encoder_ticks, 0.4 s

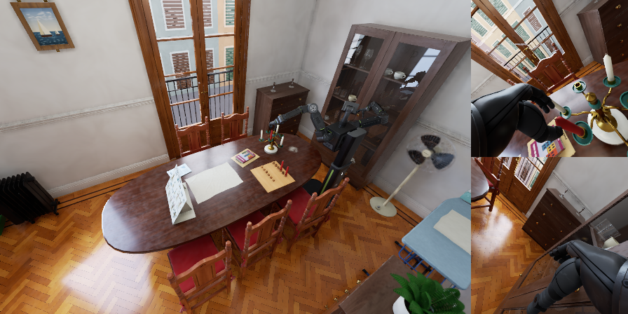R joints 59 134 -67 90 -43 61 133, 215 -645 343, 0 0 -100, 100 0 0, 81, tips 13 -10 103, 18 89 104, 3 90 105, -11 90 102, -24 88 86. L joints 144 4 122 95 -105 -56 -84, 481 496 366, 3 -5 -100, -99 -10 -3, 32, tips 13 -17 105, 20 -61 105, 5 -62 105, -8 -34 55, -18 -32 50. Torso joints 705. Base. Camera -795 1778 1497, 63 -41 -66, -52 -85 3
2714,3572,1281,3074,1561,2747,3565,81,13,-10,103,18,89,104,3,90,105,-11,90,102,-24,88,86,3686,2099,3431,3129,855,1412,1089,32,13,-17,105,20,-61,105,5,-62,105,-8,-34,55,-18,-32,50,705,0,0,2048

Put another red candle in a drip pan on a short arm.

2715,3574,1281,3075,1561,2748,3565,81,13,-10,103,18,89,104,3,90,105,-11,90,102,-24,88,86,3746,2121,3396,3202,827,1397,986,34,13,-16,105,20,-62,105,5,-63,105,-8,-34,55,-18,-32,50,704,0,0,2048
